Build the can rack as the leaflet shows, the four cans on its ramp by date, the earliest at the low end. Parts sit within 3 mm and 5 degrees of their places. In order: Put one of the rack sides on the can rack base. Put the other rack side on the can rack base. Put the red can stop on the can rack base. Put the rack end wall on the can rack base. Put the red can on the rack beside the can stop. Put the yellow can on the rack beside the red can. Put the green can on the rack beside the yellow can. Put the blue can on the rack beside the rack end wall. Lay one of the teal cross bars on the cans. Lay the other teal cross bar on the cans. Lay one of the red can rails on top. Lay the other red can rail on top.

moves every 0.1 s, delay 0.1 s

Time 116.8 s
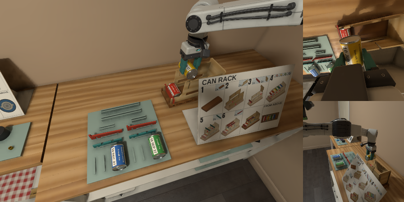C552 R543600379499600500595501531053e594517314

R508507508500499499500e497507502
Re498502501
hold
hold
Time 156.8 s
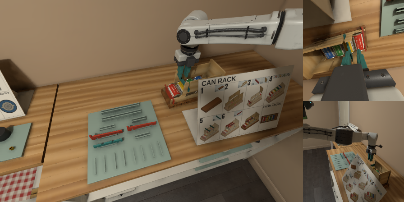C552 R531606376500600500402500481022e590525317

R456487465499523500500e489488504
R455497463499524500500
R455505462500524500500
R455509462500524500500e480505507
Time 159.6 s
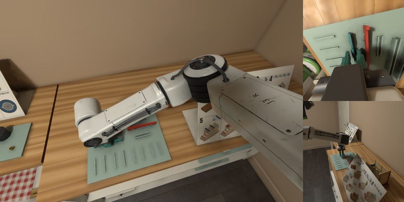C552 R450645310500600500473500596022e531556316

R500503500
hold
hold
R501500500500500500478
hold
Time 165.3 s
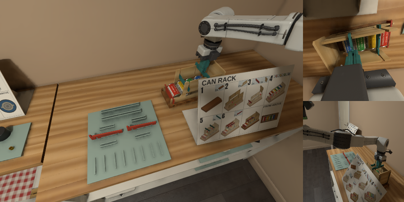C552 R561611390500600499405500468005e594532314

R499517499
R499519500
R499520500
R499520499e495509501
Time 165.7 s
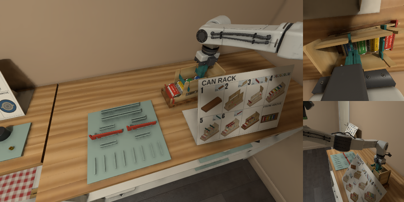C552 R561619390500600499405500468005e593537315

R499515499
R499510500
R499506500
hold
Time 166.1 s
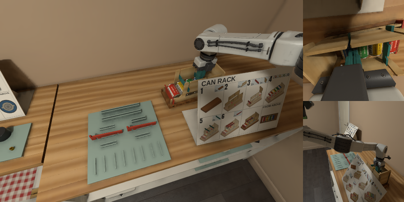C552 R561625391500600499405500468005e591540315

hold
hold
R499500499500500500517
hold
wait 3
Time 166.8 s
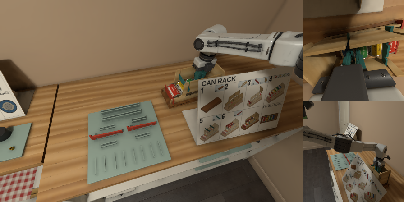C552 R561625390500600499405500468022e591540315

hold
R501499500
hold
hold
hold
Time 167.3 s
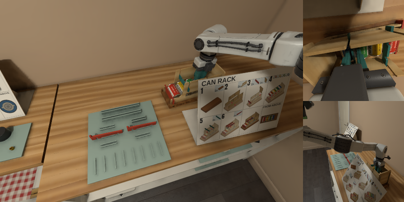C552 R561625390500600499405500468022e592540315

R500499500
hold
R501499500
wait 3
R499489499
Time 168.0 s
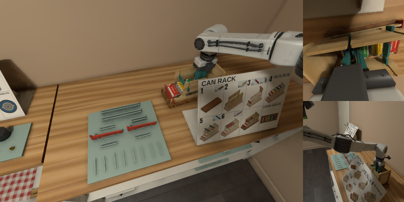C552 R561625390500600499405500468022e592540315

R498477498500501500500
R494463495500504500500
R487456490500508500500e510471498
R476457482500515500500e510469497
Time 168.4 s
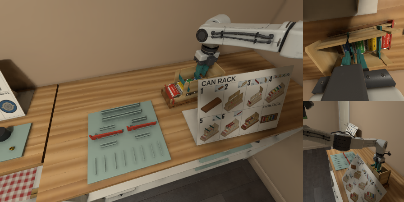C552 R558610388500600500404500474022e596530314

R466467473500521500500
R459482468500525500500e503482498
R456495465499527500500e498488500
R454505464499528501500e494497503
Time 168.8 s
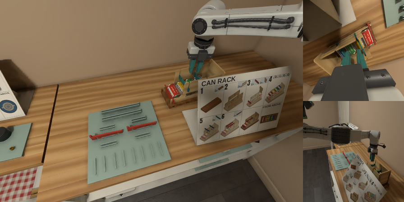C552 R542601375500600500400500509022e597522313

R455512464500528501500e491503505
R457517465500527500500e488506506
R457519466499527500500e484510508
R457521466499527500500e481513509
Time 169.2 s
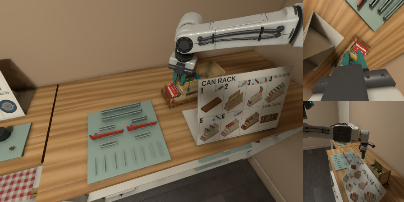C552 R523608360500600500412500548022e592525316

R458522467500526500500
R458524467500526500500
R459524467500526500500
R460526467500526500500e472522507
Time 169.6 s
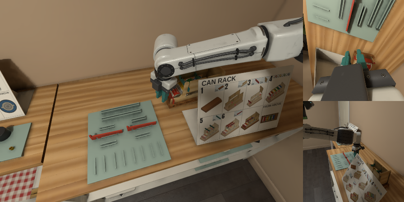C552 R504618345501600500437501578022e582533319

R461528469500525500500e469522506
R464531472500523500500
R469532475500520501500
R479528482500513501500
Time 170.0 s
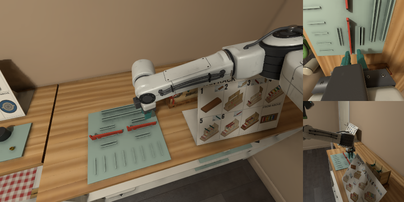C552 R489632333500600500467501595022e569545321

R489521491500507500500
R496512497
hold
hold
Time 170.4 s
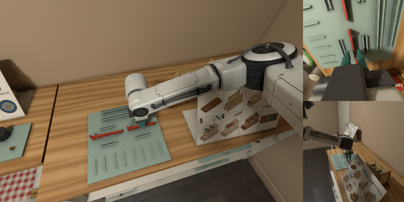C552 R486638331500600500473501596022e566550320

hold
R501505500
R501511500
R500515500
R500514500
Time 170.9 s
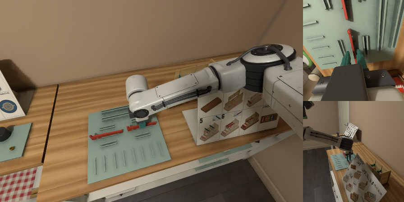C552 R486641331501600499473501596022e565552319

R500511500
R500508499
R500504499
R500501500
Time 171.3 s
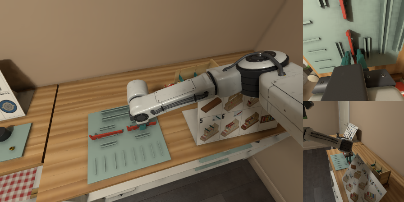C552 R486646331500600499473501596022e565555319

hold
R500500500501500500478
hold
hold
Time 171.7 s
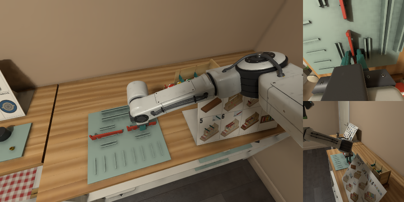C552 R486646331500600500473500596022e565555319

hold
hold
hold
hold
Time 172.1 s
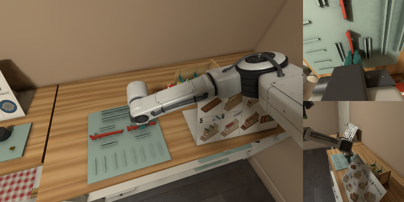C552 R486646331500600500473500596005e565555319

hold
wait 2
R500487500e502489503
R501473500e505481505
R504458503e511474505
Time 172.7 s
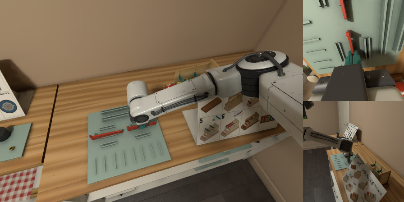C552 R486642331500600501473499596005e566551320

R508448507499500500500e515467505
R515443515e520464503
R522447522499499500500e524466500
R529454529e527468497
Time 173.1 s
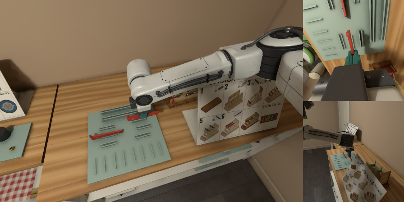C552 R491620335500600500473500596005e574537321

R535463534500499500500e526474495
R540471538
R543479541500499499500
R544486542e520490493
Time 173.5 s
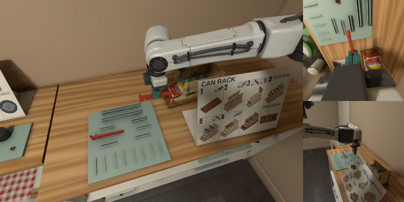C552 R507606351500600500472500596005e586528318

R544490543500499500500e517491493
R545494544e514496494
R545497544501499500500e510502496
R544502543501498499500e504505498
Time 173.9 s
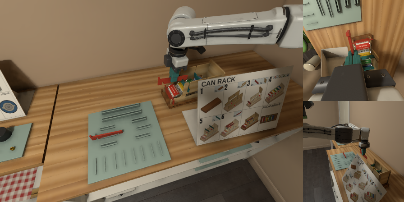C552 R526602370500600500470500595005e591527316

R544507542e499507500
R541517539500499500500e493512503
R535525534
R522528521
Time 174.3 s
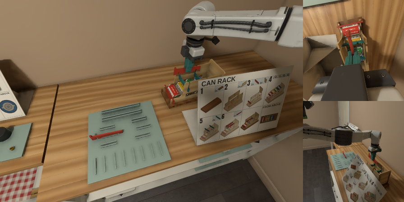C552 R544607387500600499468501595005e589532317

R510524510501500499500
R503515503
hold
hold
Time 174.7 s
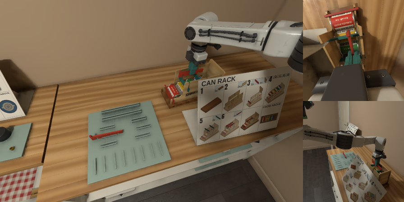C552 R549615392500600500468500595005e587536317

hold
R499502500500499500500
R498504500
R498505500
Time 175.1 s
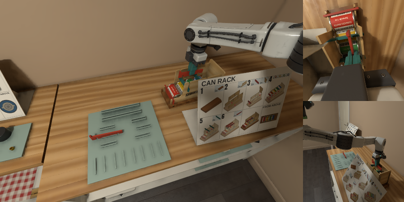C552 R548616392500600500467500594005e586537317

R499505499
R500506499
R500506500
R500505500
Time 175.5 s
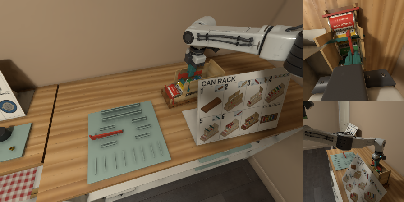C552 R548619392500600500467500594005e586539317

R501505500
R501505500
R500505500
R500505499
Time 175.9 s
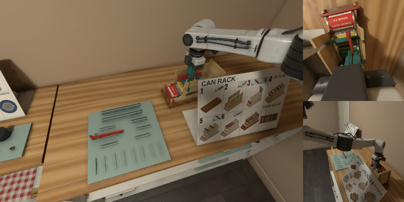C552 R548621392500600500467500594005e585540317

R500505499
R500505500
R500505500
hold
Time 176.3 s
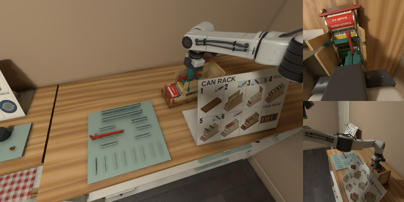C552 R548623392500600500467500594005e585542317

R500501500
hold
hold
R500500500
R500500500500500500510
R500500500500500500508
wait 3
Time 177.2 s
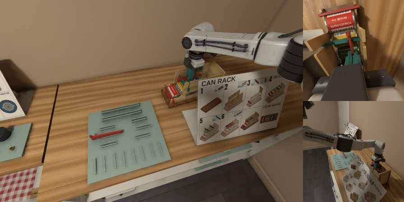C552 R548623392500600500467500594007e585542317

hold
hold
hold
R499488499e504490499
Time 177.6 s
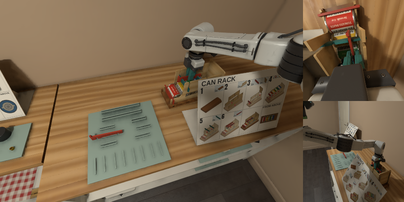C552 R548624392500600500467500594013e584542317

R498476498e507482499
R495462496e509476499
R490454492e510472498
R479457485e507474499
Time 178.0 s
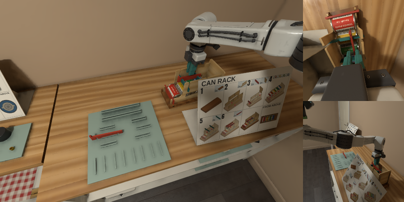C552 R545609390500600500467500594013e588532317

R470470479e503480500
R461490473500501500500e499491501
R455503469500501500509e494499502
R453513466499501500500e489506504
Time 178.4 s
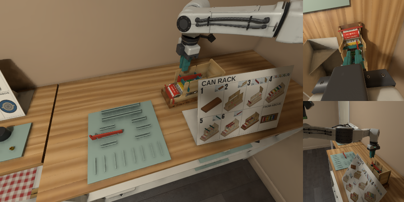C552 R530602379501600501468500595013e588527317

R453515467e484507506
R453515467e482509506
R453515467500501501500e480508506
R453515467
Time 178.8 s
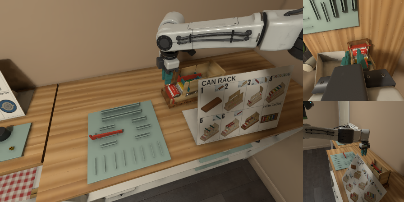C552 R509609364500600500469500595022e580530320

R454515467500501500500
R454516467e470513506
R454515467e469510505
R453515467500501501500e466512504
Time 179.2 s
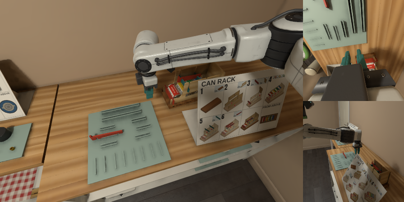C552 R489616350501600500470500595022e567535322

R453516467e465514502
R454517468500501500500e462515500
R455518468e460515498
R455519468500501500500e458514496
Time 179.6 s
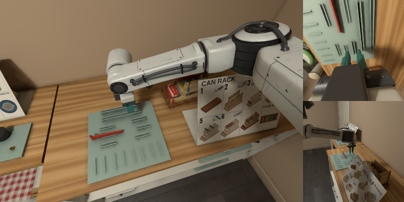C552 R469623336500600500472500596022e550542323

R455520468e458516493
R457521469e458516491
R461523472e462516489
R473522481500501501500
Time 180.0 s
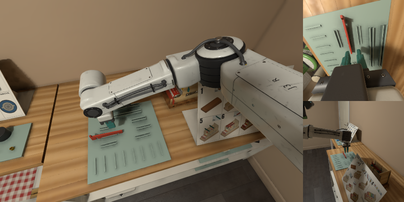C552 R450633323501600500473500596022e532548319

R485518489
R494509495
hold
R500500500
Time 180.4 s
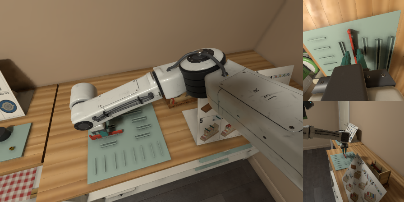C552 R446637320500600500473500596022e528552317

hold
hold
R500505500
R500511500
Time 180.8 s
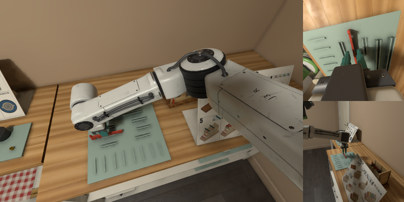C552 R446638320500600500473500596022e528552316

R500515499
R501514500
R501511500
R500508500
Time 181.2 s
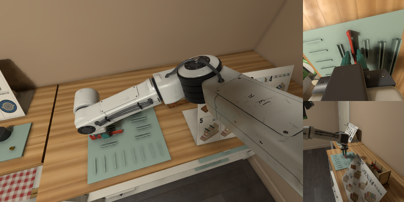C552 R446644320500600500473500596022e527556315

R500504500
R500501500
hold
R500499500500500500478
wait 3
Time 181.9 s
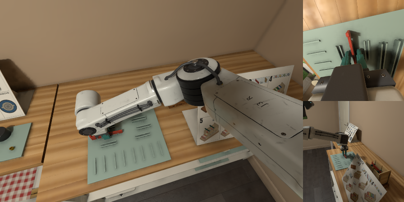C552 R446646320500600500473500596022e527557315

hold
hold
hold
hold
